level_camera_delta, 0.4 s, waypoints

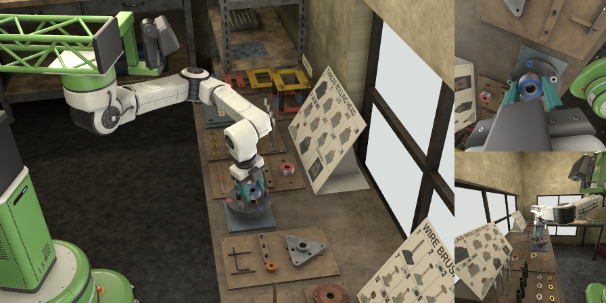R 25 1037 1238, 14 98 11, -79 17 -59, 47. Base. Camera 1962, -3 58 81, 100 5 0

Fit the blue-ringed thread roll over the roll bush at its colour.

R500510500500500500490 B500500500
